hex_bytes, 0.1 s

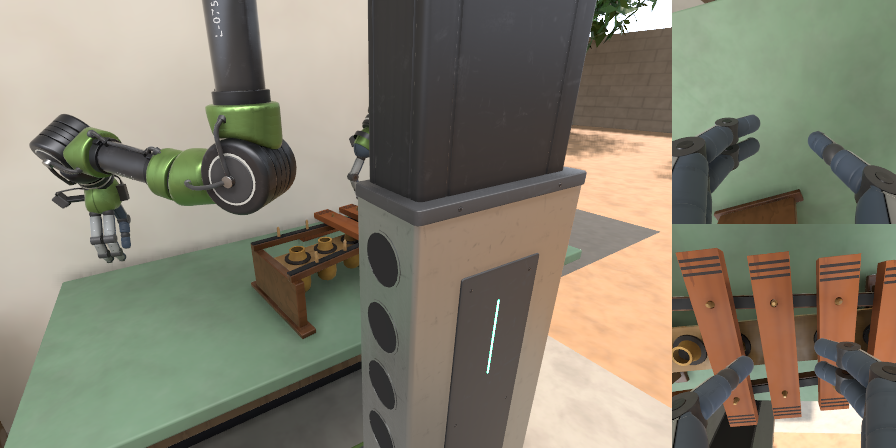R 77 263 861, 0 100 1, 82 0 58, 55, tips 0 -37 146, 12 36 147, -12 35 146. L -461 305 663, 0 100 0, -18 0 98, 44, tips 0 31 146, 12 -30 147, -12 -30 147. Base. Camera 475, -2 38 93, 100 4 0

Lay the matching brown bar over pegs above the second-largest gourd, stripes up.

7FE8078018008008008F18008008008008008008008008007F98017FC800800800A788008008008008008008008008007FA8DA7FF
